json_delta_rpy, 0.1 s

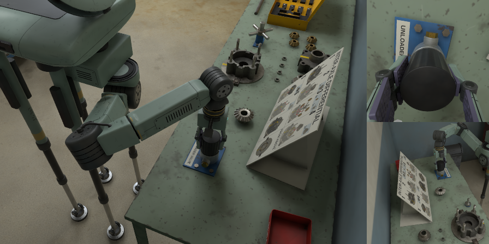R 582 -68 83, 0 0 -100, 99 15 0, 56. Camera 747 -686 865, -26 63 -73, 92 39 0

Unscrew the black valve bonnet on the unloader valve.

{"arm": {"rotation": {"roll": 0.0, "pitch": 0.0, "yaw": 11.9}, "grip": 0.37}}
